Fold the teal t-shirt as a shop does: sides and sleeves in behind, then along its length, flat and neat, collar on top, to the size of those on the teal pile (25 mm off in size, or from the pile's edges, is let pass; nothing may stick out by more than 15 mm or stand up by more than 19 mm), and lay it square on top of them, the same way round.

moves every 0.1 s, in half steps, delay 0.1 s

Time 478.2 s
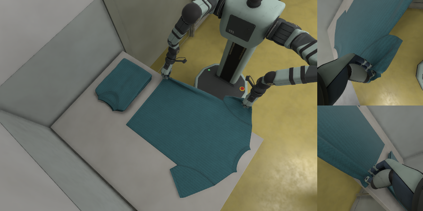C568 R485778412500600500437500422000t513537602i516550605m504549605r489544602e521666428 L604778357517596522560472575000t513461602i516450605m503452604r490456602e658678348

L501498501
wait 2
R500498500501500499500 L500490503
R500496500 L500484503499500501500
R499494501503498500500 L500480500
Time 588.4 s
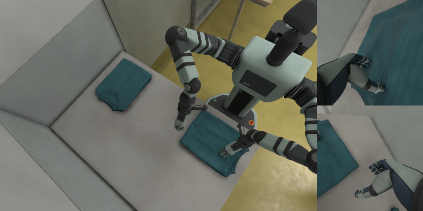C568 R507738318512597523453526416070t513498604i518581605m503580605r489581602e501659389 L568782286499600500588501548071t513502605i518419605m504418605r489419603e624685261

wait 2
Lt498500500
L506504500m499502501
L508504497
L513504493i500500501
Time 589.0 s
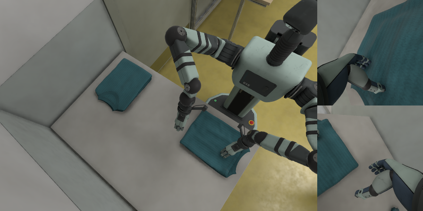C568 R507738318512597523453526416070t513498604i518581605m503580605r489581602e501659389 L568782286499600500588501548071t513502605i517419605m504419605r489419603e625686261

L518504490
L520504488i501500500
L522506485m499502500
L525504483t500497501m500501500r500502500
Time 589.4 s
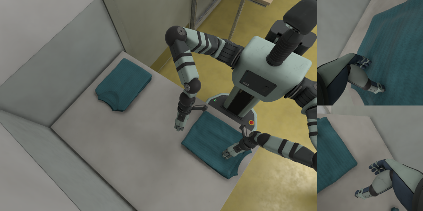C568 R507738318512597523453526416070t513498604i518581605m503580605r489581602e501659389 L571782284499600500588501548070t512502605i517419606m503419606r489419603e629686259

L528504482t500491501i500502501m500502500r500505500
L528504482
L528504482t500494500
L526504481
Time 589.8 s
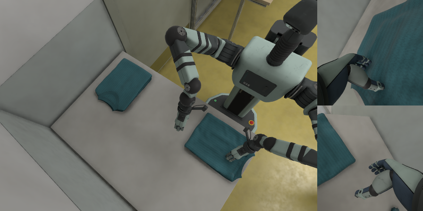C568 R507738318512597523453526416070t513498604i518581605m503580605r489581602e501659389 L576782280499600500588501548065t513497605i518420606m504419605r489423603e638686258

L526504481t499500500i500502500
L526504481t499501500i500501500r500501500
L529504481t499502500
L529504481t499503499i500500499
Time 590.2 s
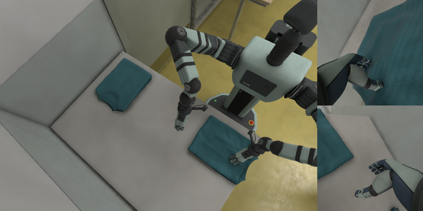C568 R507738318512597523453526416070t513498604i518581605m503580605r489581602e501659389 L580782276499600500588501548063t513495605i518420606m504420605r489424603e647686258

L526506481
L525504483i500499500
L522504485i500501500m499502500r500502500
L520504488
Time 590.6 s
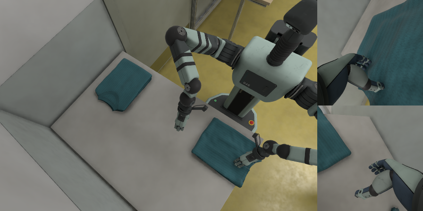C568 R507737318512597523453526416070t513498604i518581605m503580605r489581602e501659389 L586782272499600500588501548066t513498605i518420605m504420605r489424603e656687258

L514504491
L511504494
L508504497m500502500r500501500
hold
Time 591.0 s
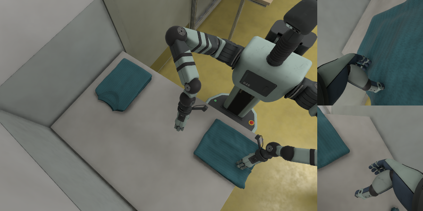C568 R507737318512597523453526416070t513498604i518581605m503580605r489581602e501659389 L588783270499600500588501548065t513498604i518420605m504420605r489426603e660688259

hold
Lt499499500
L501500501500500500500
L503492500
L504480499500498497500
L503470500i500501500r500501500
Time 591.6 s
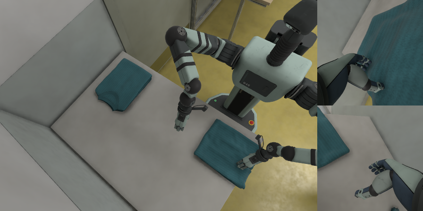C568 R507738318512597523453526416070t513498604i518581605m503580605r489581602e501659389 L588782270499600500588501548064t513498604i518421605m504421605r489426603e661687259

L500464500m500501500
L497462497500500497500t500503500m500499500r500494500
L496460496501498496500t500505500i500498500m500497500r500492500
L490460493503494494500t500504500
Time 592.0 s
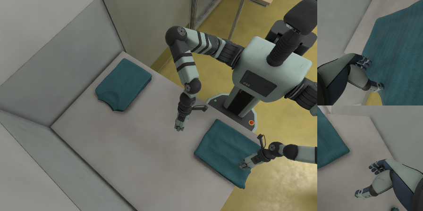C568 R507737318512597523453526416070t513498604i518581605m503580605r489581602e501659389 L588775269501600500587499549064t512498604i518422605m504422605r489426603e661681261

L483460489504490493500
L478458485504490493500
L476456482504488493500
L476458482503488494500
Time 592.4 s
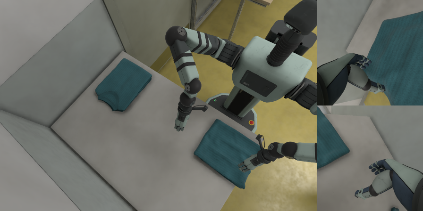C568 R507737318512597523453526416070t513498604i518581605m503580605r489581602e501659389 L585766266505600503584494554070t512502604i518420605m504420605r489419603e655671263

L474460481501488496500
L474464481501488499500
L471466481500490500500e480486506
L471466481499490501500
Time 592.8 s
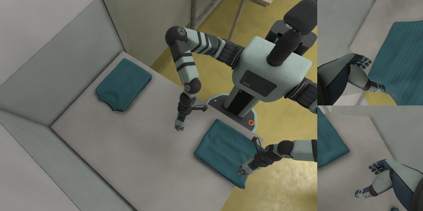C568 R507738318512597523453526416070t513498604i518581605m503580605r489581602e501659389 L579757262508600506578490561070t512502604i518420605m504420605r489419603e648663266

L471470481500490500500
L470474482500492500500
L470476482500494500500
L473478482500494500500
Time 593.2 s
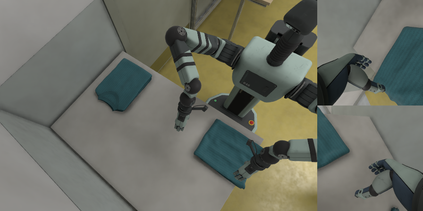C568 R507737318512597523453526416070t513498604i518581605m503580605r489581602e501659389 L572751258507600507574490567070t512502604i518420605m504420605r489419603e644660268

L476480485499492501500
L477484486499494501500
L477486486500494500500
L483490489
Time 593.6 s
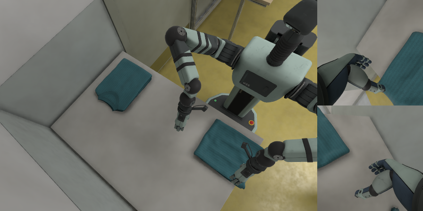C568 R507738318512597523453526416070t513498604i518581605m503580605r489581602e501659389 L566747254506600507570491570070t512502604i518420605m504420605r489419603e639658270

hold
L501498501
hold
hold
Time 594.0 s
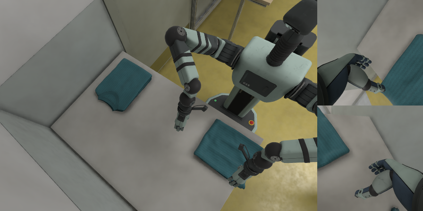C568 R507738318512597523453526416070t513498604i518581605m503580605r489581602e501659390 L564745252507600507569490571070t512502604i518420605m504420605r489419603e636658270

B499503498
B495510493
B491519486
B487528479
